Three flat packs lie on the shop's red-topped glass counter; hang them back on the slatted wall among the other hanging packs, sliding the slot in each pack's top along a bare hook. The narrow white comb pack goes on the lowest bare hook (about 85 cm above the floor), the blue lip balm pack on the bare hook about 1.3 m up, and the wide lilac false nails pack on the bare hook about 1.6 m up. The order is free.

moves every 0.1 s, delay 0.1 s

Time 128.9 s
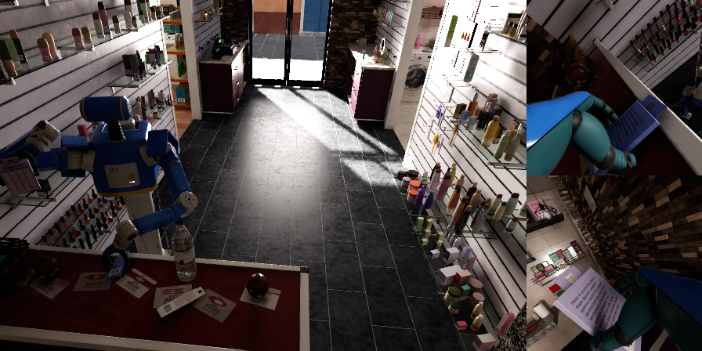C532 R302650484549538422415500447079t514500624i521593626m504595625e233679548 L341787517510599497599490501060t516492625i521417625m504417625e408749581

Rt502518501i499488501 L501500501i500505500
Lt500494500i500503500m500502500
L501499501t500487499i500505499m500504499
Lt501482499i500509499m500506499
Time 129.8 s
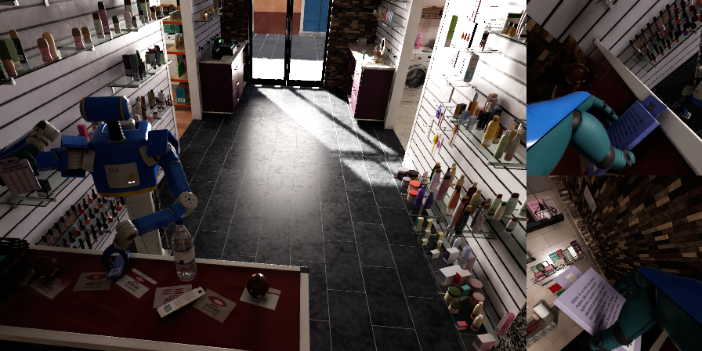C532 R302650484549538422415500447079t515501625i521594626m504595625e233679548 L342787517511599497599489501055t516489624i521420625m504419625e408749581

L508475503499500500500
L514466505
L522462506
L528463507500499501500
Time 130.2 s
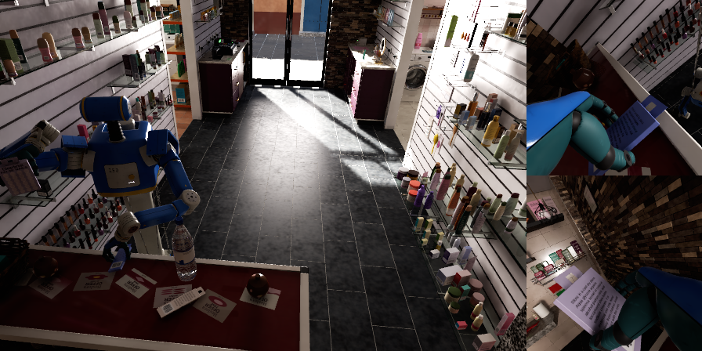C532 R302650484549538422415500447079t515501625i521594626m504595625e233679548 L346775518511599496599489501055t516490624i521420625m504420625e411746580

L528467506501495504500
L524471505501490507500
L518478503500487509500
L513484502500485510500
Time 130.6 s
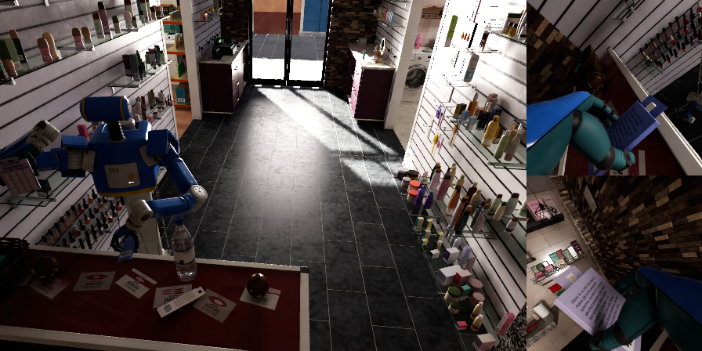C532 R302650484549538422415500447079t515501625i521594626m504595625e233679548 L357762520504600497599497511055t516490624i521420625m504420625e420742584

L510487502500485511500
L508489501500485511500
L507490500500485511500
L506490501500485511500
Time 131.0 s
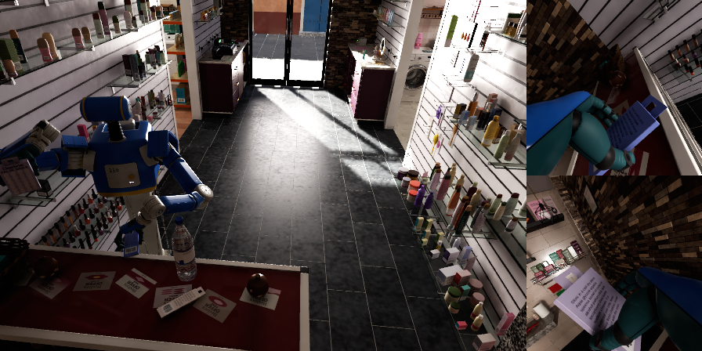C532 R302650484549538422415500447079t515501625i521594626m504595625e233679548 L360757520488599496593513534054t516490624i521420625m504420625e425745592

L506491501500485511500
L506492501500485510500
L506492501500485510500
L505492501500485511500
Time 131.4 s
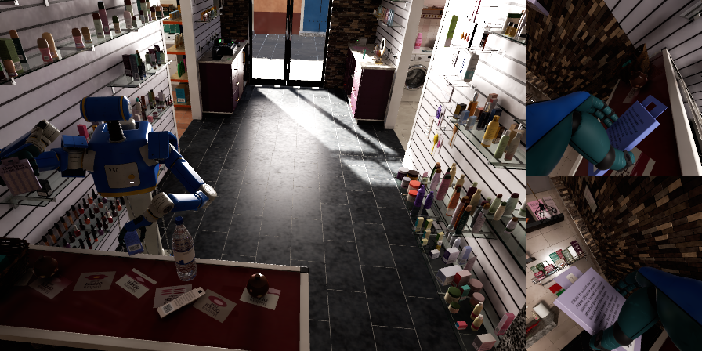C532 R302650484549538422415500447079t515501625i521594626m504595625e233679548 L363753520472596491578528556054t516490624i521420625m504420625e429751601

L505492501499485511500
L505492501499485511500
L504493501500485511500
L504493501500485511500
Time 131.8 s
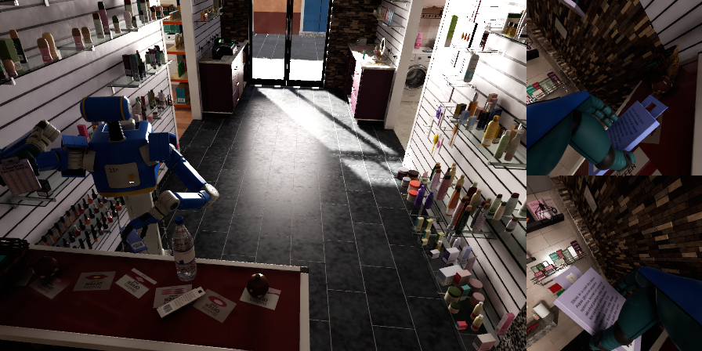C532 R302650484549538422415500447079t515501625i521594626m504595625e233679548 L365750519459590482557540571054t516490624i521420625m504420625e430757609

L504493501500485510500
L503493502500485510500
Rt500517500i500487501 L503493502500485511500
L504493501500485511500
